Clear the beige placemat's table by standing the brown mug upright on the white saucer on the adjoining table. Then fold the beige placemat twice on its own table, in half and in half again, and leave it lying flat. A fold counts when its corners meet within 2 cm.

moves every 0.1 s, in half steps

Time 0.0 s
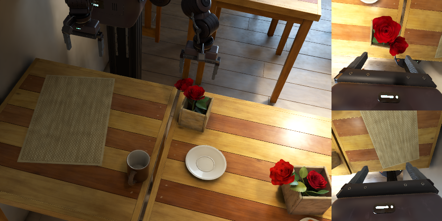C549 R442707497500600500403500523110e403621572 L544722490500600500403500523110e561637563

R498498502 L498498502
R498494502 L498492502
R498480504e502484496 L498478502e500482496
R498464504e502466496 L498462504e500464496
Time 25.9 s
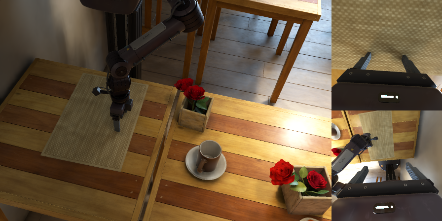C549 R438645499500600500403500523110e409600584 L474773472499600500520500598090e530668506

hold
hold
L501470506
L500444518500500498490
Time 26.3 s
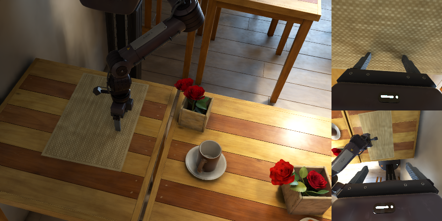C549 R438645498500600500403500523110e409600584 L475771473500600500520500598090e531667506

L487448551498500500486
L478470588500500500472
L472484605e502496502
L470492607500500500465e494496499
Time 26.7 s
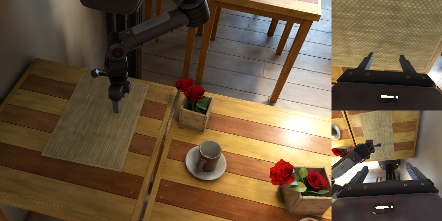C549 R438644499500600500403500523110e409600584 L471763489500600500520500598069e535663508

L472494605e490500497
L474494605500500500485e479504494
L476502605
L479512600500500500500
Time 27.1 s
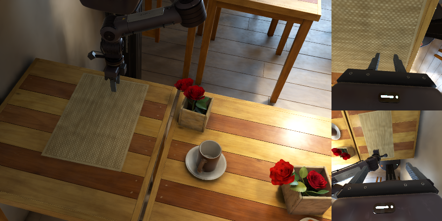C549 R438645499500600500403500523110e409600584 L465763512500600499520501598039e532664506

L484522588498500500500
L491528573
L494522547498500500500
L498510520
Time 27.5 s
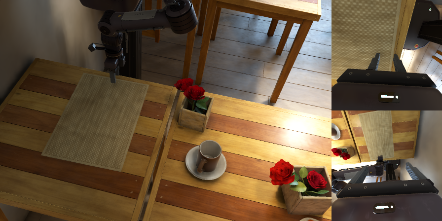C549 R438645499500600500403500523110e409600584 L463768527500600498520502598039e525669504

L499502508
hold
hold
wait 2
L500498500
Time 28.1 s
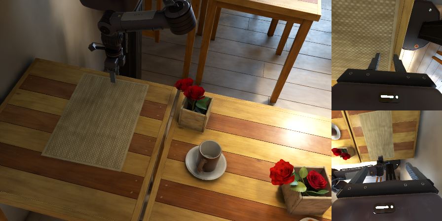C549 R438645499500600500403500523110e409600584 L463768528500600498520502598039e524669504

hold
L500500500
hold
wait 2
L498500502
